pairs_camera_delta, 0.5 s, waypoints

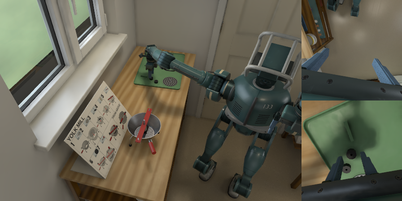R 3 -192 1653, -1 71 71, 31 -67 68, 44. L 491 133 807, 0 72 69, 82 40 -41, 110. Base. Camera 1054, 0 -72 -69

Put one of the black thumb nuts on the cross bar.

R: position x=+1 y=+20 z=+16 rotation rx=+0.0 ry=+1.8 rz=+1.7 grip=-40 | L: position x=+0 y=+0 z=+0 | base forward=+0 left=+0 turn_left=+0.0
